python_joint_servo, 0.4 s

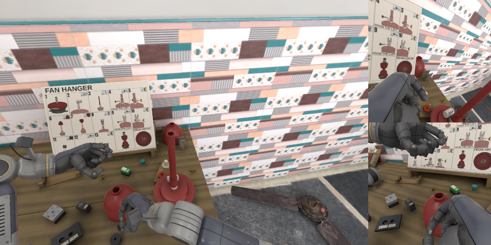R joints 15 32 -78 109 21 -56 72, 342 186 860, -22 67 -71, 94 35 4, 0, tips 18 36 106, 19 53 108, 7 45 63, -10 42 56, -22 42 51. L joints 61 35 -31 97 86 -93 22, 460 232 973, -10 -88 -46, -100 10 2, 25, tips 16 -18 107, 17 -72 108, 6 -44 74, -10 -40 66, -21 -39 60. Torso joints 501. Base. Head 0 36. Camera 121 2 1378, 81 0 -59, 0 -100 0
right.servo_j([0.260, 0.563, -1.365, 1.896, 0.367, -0.978, 1.252])
right.gripper.move(0.000)
right.move_thumb(0.018, 0.036, 0.106)
right.move_index(0.019, 0.053, 0.108)
right.move_middle(0.007, 0.045, 0.063)
right.move_ring(-0.010, 0.042, 0.056)
right.move_little(-0.022, 0.042, 0.051)
left.servo_j([1.065, 0.612, -0.541, 1.699, 1.506, -1.631, 0.383])
left.gripper.move(0.025)
left.move_thumb(0.016, -0.018, 0.107)
left.move_index(0.017, -0.072, 0.108)
left.move_middle(0.006, -0.044, 0.074)
left.move_ring(-0.010, -0.040, 0.066)
left.move_little(-0.021, -0.039, 0.060)
torso.move(0.501)
base.move(0.000, 0.000, 0.000)
head.move(0.002, 0.627)

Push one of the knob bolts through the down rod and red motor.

right.servo_j([0.302, 0.418, -1.220, 1.925, 0.372, -0.707, 1.409])
right.move_thumb(0.018, 0.042, 0.104)
right.move_index(0.020, 0.047, 0.105)
right.move_ring(-0.011, 0.042, 0.056)
right.move_little(-0.022, 0.041, 0.051)
left.servo_j([1.164, 0.482, -0.453, 1.769, 1.656, -1.686, 0.552])
left.gripper.move(0.019)
left.move_thumb(0.016, -0.022, 0.106)
left.move_index(0.017, -0.069, 0.108)
left.move_ring(-0.010, -0.040, 0.067)
left.move_little(-0.021, -0.038, 0.060)
